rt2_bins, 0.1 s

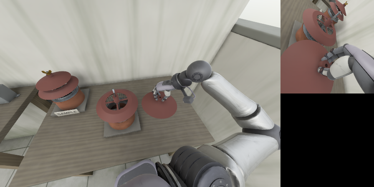R 343 -235 229, 0 0 -100, 75 66 0, 17, tips 13 25 104, 19 52 105, 3 56 105, -11 49 102. Base. Camera 122 -34 585, 61 -26 -75, -40 -92 0

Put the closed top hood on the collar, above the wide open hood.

0 134 139 142 128 128 121 248 128 128 128 128 128 128 128 128 128 128 128 128 128 128 128
